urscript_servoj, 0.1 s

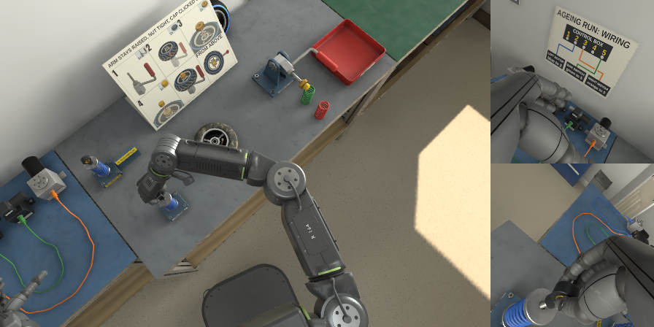R joints 89 9 -87 65 118 -70 -57, 525 88 192, 0 0 -100, -31 95 0, 7, tips 13 29 104, 20 48 105, 5 48 105, -9 35 47, -18 35 43. L joints 47 116 -18 142 69 -67 142, 414 370 418, 79 -29 -54, -32 -95 5, 81, tips 13 10 103, 18 -89 104, 3 -89 105, -11 -90 102, -24 -88 86. Torso joints 701. Base. Camera 247 -73 1125, 27 -11 -96, -41 -91 -1
servoj([1.5553, 0.1514, -1.5118, 1.1326, 2.0590, -1.2269, -0.9920]) # right
rq_move(232) # right
set_thumb([0.013, 0.029, 0.104]) # right
set_index([0.020, 0.048, 0.105]) # right
set_middle([0.005, 0.048, 0.105]) # right
set_ring([-0.009, 0.035, 0.047]) # right
set_little([-0.018, 0.035, 0.043]) # right
servoj([0.8261, 2.0289, -0.3140, 2.4717, 1.1986, -1.1676, 2.4798]) # left
rq_move(0) # left
set_thumb([0.013, 0.010, 0.103]) # left
set_index([0.018, -0.089, 0.104]) # left
set_middle([0.003, -0.089, 0.105]) # left
set_ring([-0.011, -0.090, 0.102]) # left
set_little([-0.024, -0.088, 0.086]) # left
set_torso([0.701])
set_base([0.000, 0.000, 0.0000])

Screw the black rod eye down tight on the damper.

servoj([1.5399, 0.1493, -1.5154, 1.1282, 2.0500, -1.2177, -1.0005]) # right
rq_move(255) # right
set_thumb([0.014, 0.039, 0.100]) # right
set_index([0.019, 0.042, 0.103]) # right
set_middle([0.005, 0.043, 0.103]) # right
set_base([0.000, 0.000, -0.0001])
